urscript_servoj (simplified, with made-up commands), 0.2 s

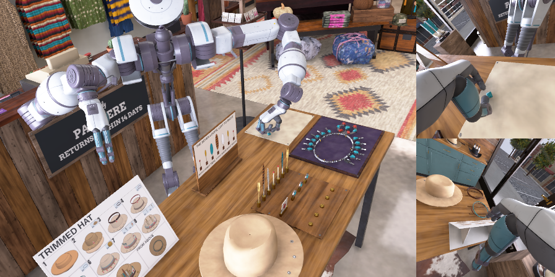R joints 96 59 -46 110 -115 94 -140, 720 -325 388, 0 0 -100, 100 0 0, 119, tips 21 -14 152, 30 130 154, 6 130 155. L joints 103 99 -109 122 114 -56 -85, 364 436 15, 0 4 -100, 4 100 4, 7, tips 24 -38 133, 26 -78 135, 9 -54 93. Torso joints 479. Base. Camera 1797 -196 1067, -81 17 -56, 27 96 -10
right: servoj([1.6733, 1.0225, -0.7951, 1.9249, -2.0119, 1.6391, -2.4405])
right: rq_move(0)
right: set_thumb([0.021, -0.014, 0.152])
right: set_index([0.030, 0.130, 0.154])
right: set_middle([0.006, 0.130, 0.155])
left: servoj([1.7944, 1.7230, -1.8947, 2.1374, 1.9847, -0.9772, -1.4849])
left: rq_move(239)
left: set_thumb([0.024, -0.038, 0.133])
left: set_index([0.026, -0.078, 0.135])
left: set_middle([0.009, -0.054, 0.093])
set_torso([0.479])
set_base([0.000, 0.000, 0.0000])

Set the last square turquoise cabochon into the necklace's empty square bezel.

left: servoj([1.7802, 1.7223, -1.9062, 2.1355, 1.9808, -0.9564, -1.4982])
left: rq_move(243)
left: set_thumb([0.024, -0.040, 0.133])
left: set_index([0.026, -0.076, 0.135])
set_base([0.000, 0.000, -0.0002])
